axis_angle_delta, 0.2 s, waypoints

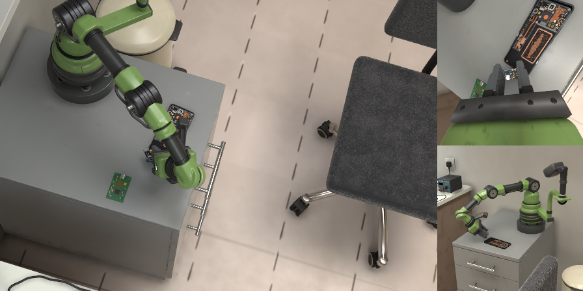R 308 69 51, -69 -2 -72, 20 96 -22, 25. Camera 876 -279 1709, -29 27 -92, 49 87 10

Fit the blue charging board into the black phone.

position: -0.1 0.4 -0.3; rotation: 0.27 -0.02 -0.96 19.7; gripper: 2.2
